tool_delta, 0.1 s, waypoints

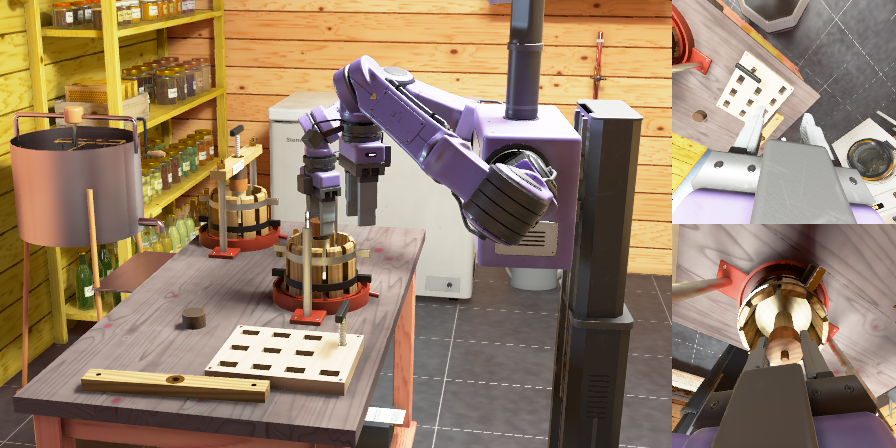R -31 553 1844, 1 100 1, -49 0 87, 45. L 41 410 1441, 0 100 -1, 29 -1 -96, 52. Base. Camera 712, 0 28 96, 100 0 0

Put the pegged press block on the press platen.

R500500509501502500490 L500500500500500500500 B500500501
